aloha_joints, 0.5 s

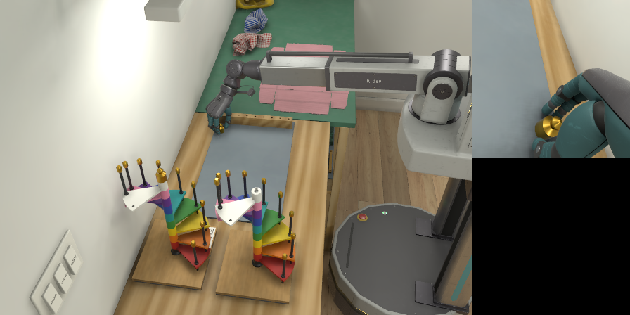R joints 5 82 214 36 -68 -74, 777 47 846, 0 0 -100, 51 86 0, 30, tips 15 23 122, 24 70 123, 7 67 123, -8 31 78, -18 32 70. Torso joints 648. Base. Camera 290 1380 1966, 23 -71 -67, -96 -27 -4
[0.085, 1.424, 0.214, 0.629, -1.190, -1.291, 0.32, 0.015, 0.023, 0.122, 0.024, 0.070, 0.123, 0.007, 0.067, 0.123, -0.008, 0.031, 0.078, -0.018, 0.032, 0.070, 0.648, 0.000, 0.000, 0.000]

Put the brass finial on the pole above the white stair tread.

[0.083, 1.424, 0.214, 0.629, -1.189, -1.290, 0.22, 0.015, 0.027, 0.122, 0.024, 0.062, 0.123, 0.007, 0.062, 0.123, -0.008, 0.031, 0.077, -0.018, 0.032, 0.070, 0.648, 0.000, 0.000, 0.000]
